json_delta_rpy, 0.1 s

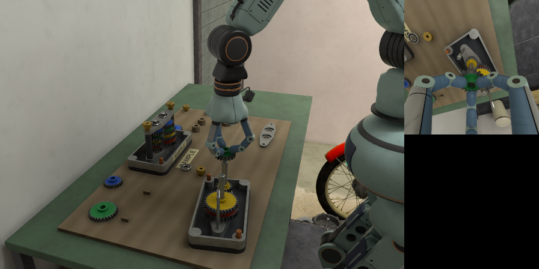R 373 281 935, 1 1 -100, -64 76 0, 19, tips 0 -18 132, 15 8 132, -15 8 133. Base. Camera 167 985 1353, 31 -84 -45, -94 -35 -1

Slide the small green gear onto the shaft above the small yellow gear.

{"arm": {"position": {"x": 0.2, "y": -0.2, "z": -1.7}, "rotation": {"roll": 0.2, "pitch": 0.2, "yaw": 0.0}, "grip": 0.03, "middle": {"middle_x": 0.0, "middle_y": -0.5, "middle_z": -1.3}}}
